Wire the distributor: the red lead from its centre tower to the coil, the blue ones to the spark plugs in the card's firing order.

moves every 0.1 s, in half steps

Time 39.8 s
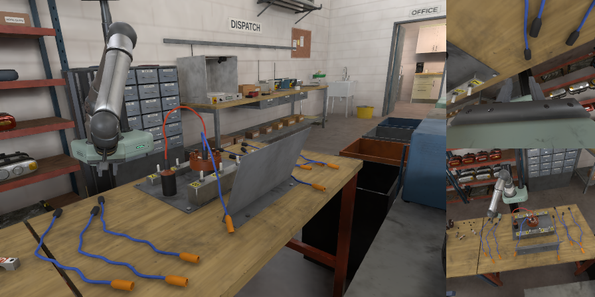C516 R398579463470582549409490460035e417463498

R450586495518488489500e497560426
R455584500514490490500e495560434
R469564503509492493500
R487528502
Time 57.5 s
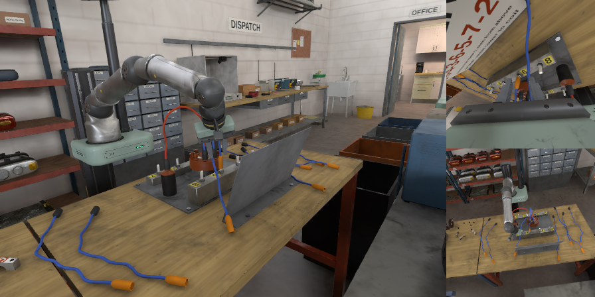C516 R495560451504589546403515481035e430492486

R403506477506504501500
R401510483508502503500
R401512487509500506500
R400514491511500508500
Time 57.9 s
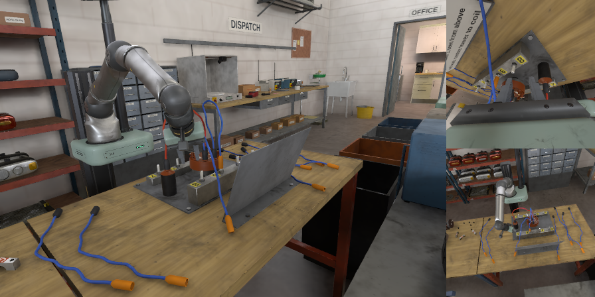C516 R472562447503586552402513483035e420480483

R400518493509498508500
R398520492509498508500
R400520493509498508500
R402524493508498510500
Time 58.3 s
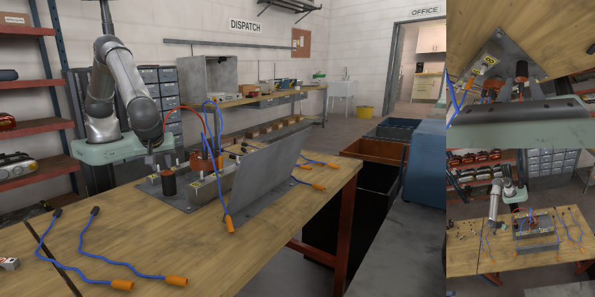C516 R450567446497582558402509483035e412475480

R402526493508498510500
R402528493509498508500
R402530493509500508500
R406534494507500507500
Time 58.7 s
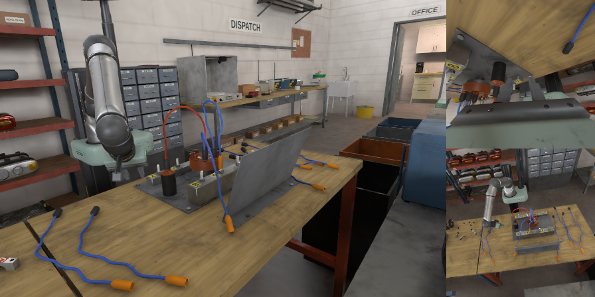C516 R428574444492577563402504483035e405475476

R408538492507500507500
R408540492507500505500
R410544492507500505500
R412546491508502503500
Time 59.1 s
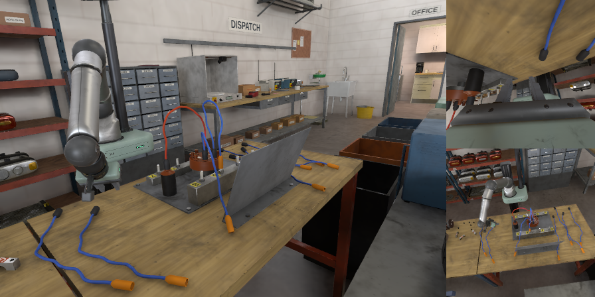C516 R407583443490573567401501483035e399479470

R416552492506502503500e477536468
R429560500504502503500e482536473
R446560507504502501500e488538476
R469538505e492524486
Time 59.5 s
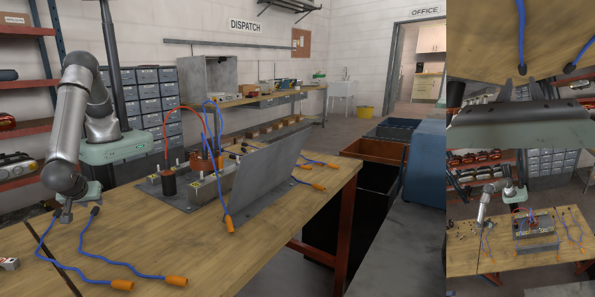C516 R393595443490571570401501485035e395487464

Re497506495
hold
hold
hold
hold
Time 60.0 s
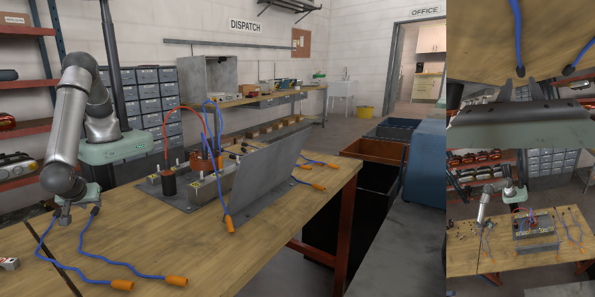C516 R393596443490571570401501485035e394488463

R499514508490498500500
R495530515480498499500
R497534518486498500500
R498534514494500499500
